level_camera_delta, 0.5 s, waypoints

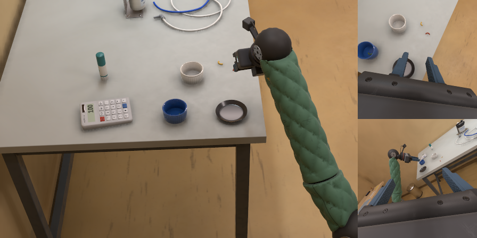R 593 942 1333, -99 10 -11, -6 41 91, 110. L 114 1056 1234, -25 77 58, 96 11 26, 42. Camera 1204, -5 71 70, 100 6 0

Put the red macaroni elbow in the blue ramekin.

R500500500500500500500 L491605643472493479500
